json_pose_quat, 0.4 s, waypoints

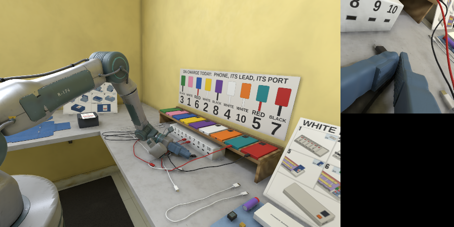R 595 335 18, 79 -53 -30, -47 -85 24, 1. Base. Camera 357 -332 426, 20 94 -28, 98 -20 4
{"arm": {"position": [0.595, 0.335, 0.018], "rotation": [0.242, 0.796, -0.133, 0.539], "gripper": 0.001}, "base": [0.000, 0.000, 0.000]}

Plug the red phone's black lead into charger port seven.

{"arm": {"position": [0.596, 0.330, 0.018], "rotation": [0.262, 0.790, -0.160, 0.530], "gripper": 0.000}}
